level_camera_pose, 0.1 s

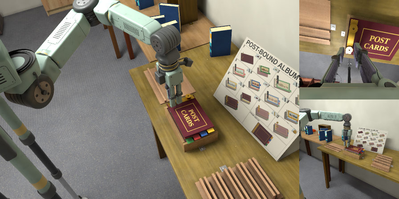R -25 712 694, 0 100 0, 47 0 -88, 27. Camera 817, -11 71 70, 99 15 0
R494678424500600500547500412027

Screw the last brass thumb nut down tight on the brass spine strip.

R491672424499600500547500412027
